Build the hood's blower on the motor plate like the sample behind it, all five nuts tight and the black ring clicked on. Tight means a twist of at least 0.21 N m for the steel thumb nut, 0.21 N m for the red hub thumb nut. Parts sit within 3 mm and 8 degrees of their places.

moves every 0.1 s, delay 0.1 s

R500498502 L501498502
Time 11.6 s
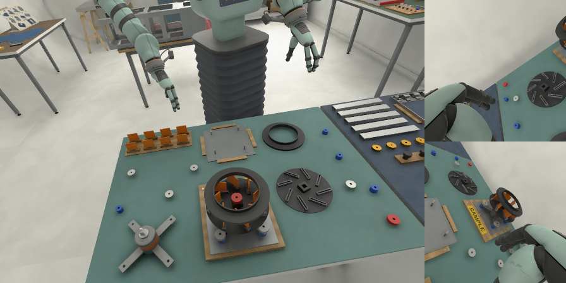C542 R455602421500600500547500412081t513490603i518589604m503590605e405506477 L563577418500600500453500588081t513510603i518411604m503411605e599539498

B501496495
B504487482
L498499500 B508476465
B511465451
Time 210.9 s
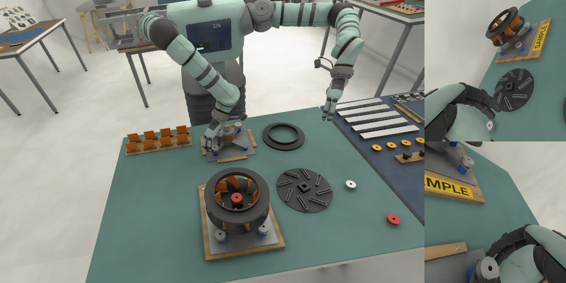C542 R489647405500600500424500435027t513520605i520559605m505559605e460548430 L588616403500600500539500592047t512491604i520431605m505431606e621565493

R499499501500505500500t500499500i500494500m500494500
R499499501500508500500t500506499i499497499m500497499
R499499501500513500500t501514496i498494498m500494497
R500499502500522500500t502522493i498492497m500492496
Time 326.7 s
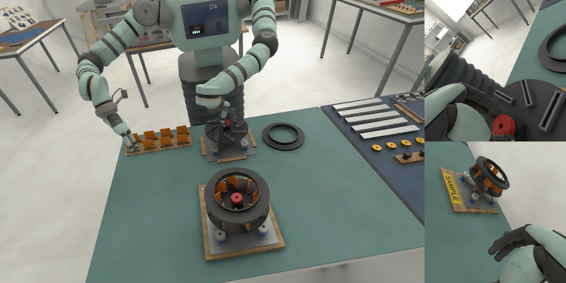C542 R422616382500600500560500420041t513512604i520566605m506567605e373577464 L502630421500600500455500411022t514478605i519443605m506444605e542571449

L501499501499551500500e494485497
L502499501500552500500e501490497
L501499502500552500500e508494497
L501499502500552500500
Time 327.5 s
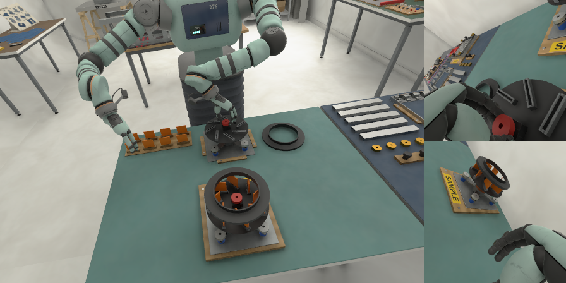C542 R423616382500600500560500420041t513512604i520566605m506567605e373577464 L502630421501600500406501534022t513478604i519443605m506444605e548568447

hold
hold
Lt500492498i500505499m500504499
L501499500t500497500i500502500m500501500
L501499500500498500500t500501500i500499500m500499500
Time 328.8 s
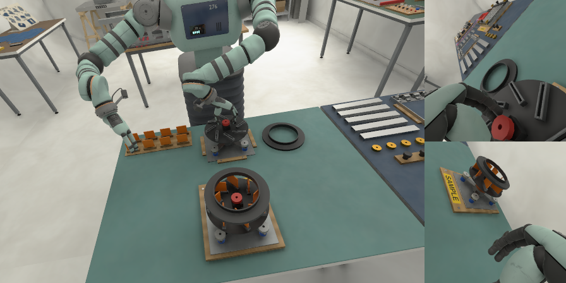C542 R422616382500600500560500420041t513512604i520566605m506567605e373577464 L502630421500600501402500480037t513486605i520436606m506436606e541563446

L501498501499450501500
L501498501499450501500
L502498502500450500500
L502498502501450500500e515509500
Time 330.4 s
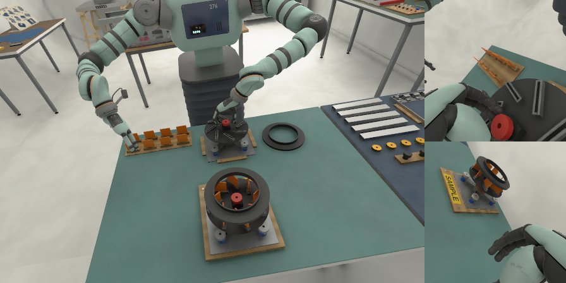C542 R423616382500600500560500420041t513512604i520566605m506567605e373577464 L503630421502600500599498513036t513485605i520436606m506436606e584565456

L499498503500457501500e509520510
L500498501500454501500
L501498500499451501500
L501498500498455500500
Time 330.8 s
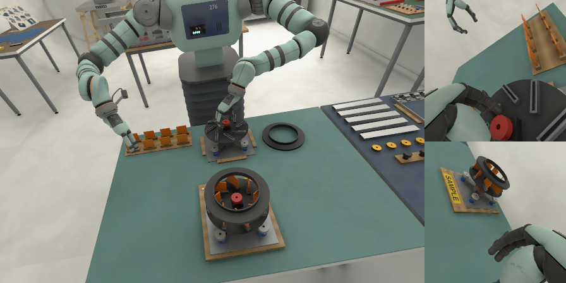C542 R423616382500600500560500420041t513512604i520566605m506567605e373577464 L502630421500600501568499573036t513485605i520436606m506436606e588569460

L500498500499465500500
L500498501499479500500
L501499501499492499500
L501499501
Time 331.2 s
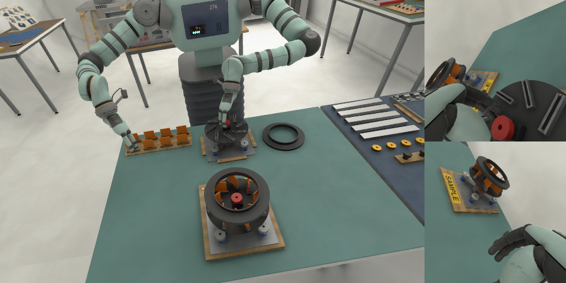C542 R422616382500600500560500420041t513512604i520566605m506567605e373577464 L502630421500600500531500595036t513485605i520436606m506436606e583578461

hold
L501499501500500500500
L500499502e498485493
Le495463483
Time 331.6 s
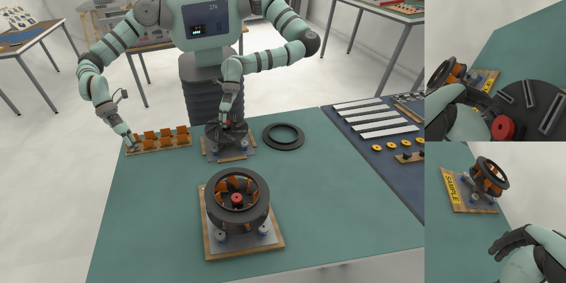C542 R423616382500600500560500420041t513512604i520566605m506567605e373577464 L502630421500600500531500595036t513485605i520436606m506436606e582578460

Le491451479
Le486448480
Le480447482
Le474449485
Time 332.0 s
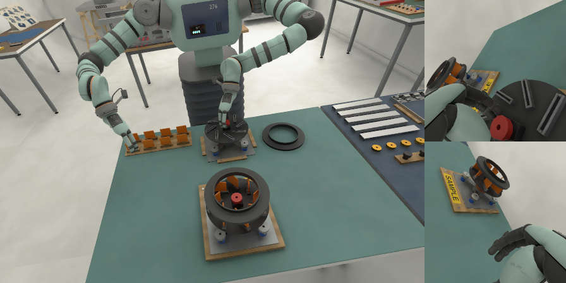C542 R422616382500600500560500420041t513512604i520566605m506567605e373577464 L502630421500600499531501595036t513485605i520436606m506436606e579560452

Le471453489
Le466456492
Le462458495
L501498501t500494500i500506500m499506500e468470498
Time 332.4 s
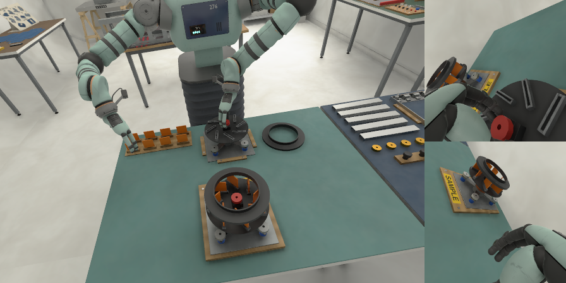C542 R423616382500600500560500420041t513512604i520566605m506567605e373577464 L502631421500600500531500595036t513485605i520436606m506436606e567539447

L501496500e484483501
L501497501i500506500m500506500e496495500
L501496501500502500500t500495500i500506500m500506500
L501501502500503500500t500500499i500506500m500506500
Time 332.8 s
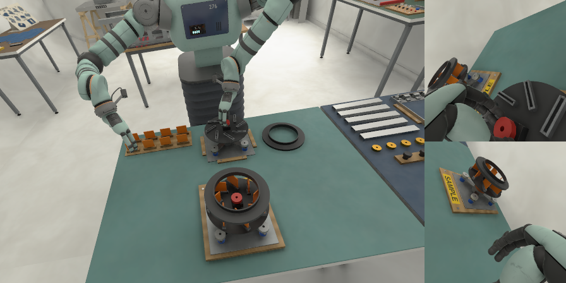C542 R423616382500600500560500420041t513512604i520566605m506567605e373577464 L502630421500600500531500595026t513481605i520442606m505442606e559530447

L501496501500505500500t500496499i500503499m500503499
L501498502500509500500t501488497i499505498m500505497
L501498502500514500500t502480495i499508497m500507496
L500498502500523500500t502481494i499509497m500508496
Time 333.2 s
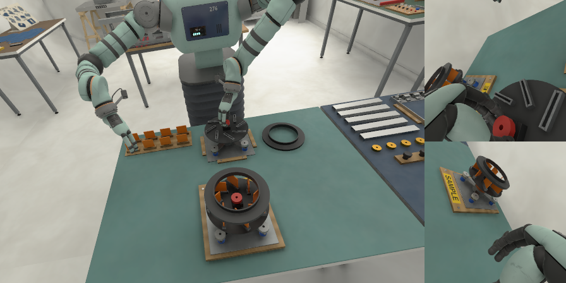C542 R422616381500600500560500420041t513512604i520566605m506567605e373578463 L502630421500600500541500591023t513479604i520443605m505444605e560530447

L500498501500534500500t502481494i499511497m500509496
L500498501500544500500
L500497501500550501500
L500498502500553501500
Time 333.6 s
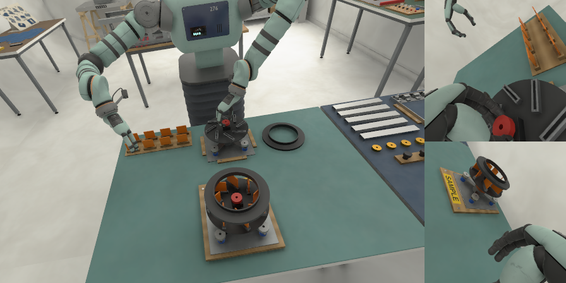C542 R423616382500600500560500420041t513512604i520566605m506567605e373578463 L502630421501600500583500555021t513478604i520444605m506444605e565529448

L500498502500554500500
L500498502500554500500e490517495
L500498502501554500500
L501498502501554499500
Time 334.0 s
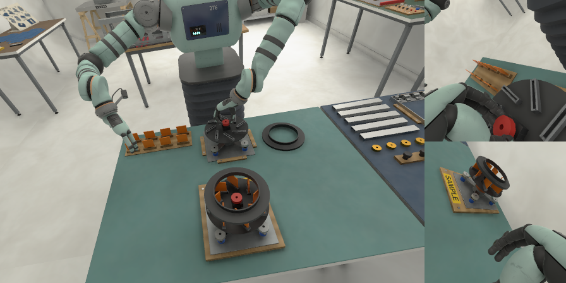C542 R422615381500600500560500420041t513512604i520566605m506567605e373577464 L502630421500600499597500476021t513478604i521444605m506445605e563532447

L501498503500553500500
L501498502500554500500
L501498502500554500500
L501498502500554500500e462521502
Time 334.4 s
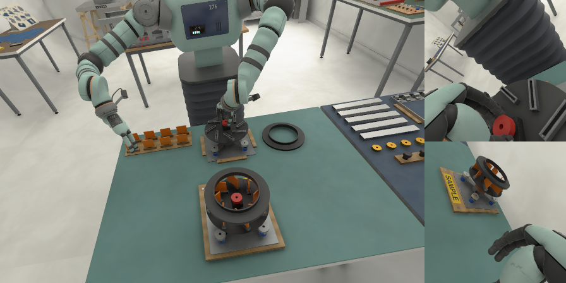C542 R422616382500600500560500420041t513512604i520566605m506567605e373577464 L502630421500600500549500413021t513478604i521444606m506444605e549541444

L502498502500553500500e465518504
L502498502500553499500e465511506
L502498502500554499500e468505506
L502498502500554500500
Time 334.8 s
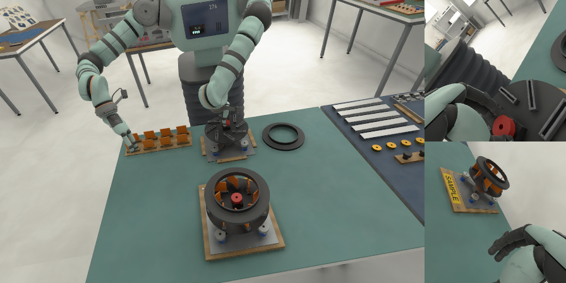C542 R422616382500600500560500420041t513512604i520566605m506567605e373577464 L502630421500600500470500405021t512478604i521444606m506444605e534547445

L502498502500554500500e482489505
L502498501499554500500
L502498501499554500500e493483502
L502498501500554500500
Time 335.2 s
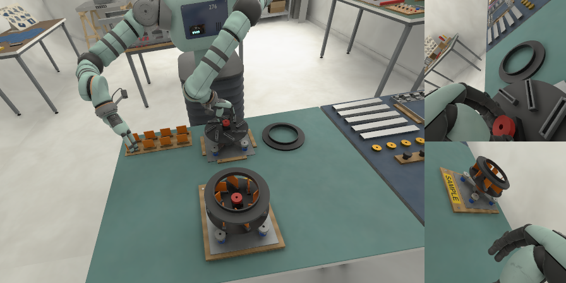C542 R422616382500600500560500420041t513512604i520566605m506567605e373577464 L502630421500600500410500457021t512478604i521444605m506444605e526543447

L501498500500553500500
L501498500500553500500e504477502
L501498500500554500500e514481499
L501498500500554500500e522488496
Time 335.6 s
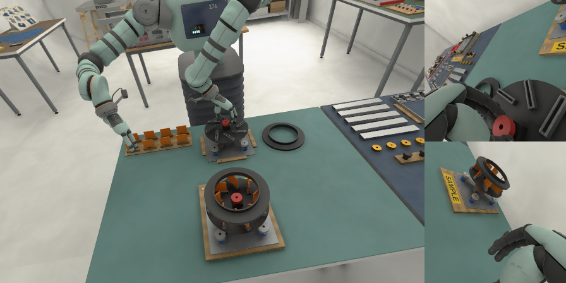C542 R423616382500600500560500420041t513512604i520566605m506567605e373577464 L502630421500600500407500537021t512478604i521444605m506445605e526533448

L501498500500553500500
L501498501500547501500t504481495m499508498
L500498501500535501500
L500498501500521500500
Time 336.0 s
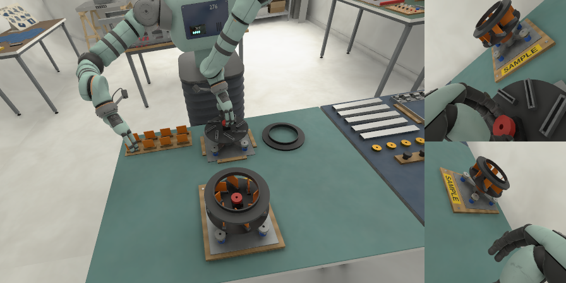C542 R423616382500600500560500420041t513512604i520566605m506567605e373577464 L502630421500600500457500590021t513478604i521444605m505445605e534527447

L500498501500509500500
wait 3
Lt501490498i499506499m500504499
L500498500t500501500i500501500m500501500
L500498500500498500500i500499500m500499500
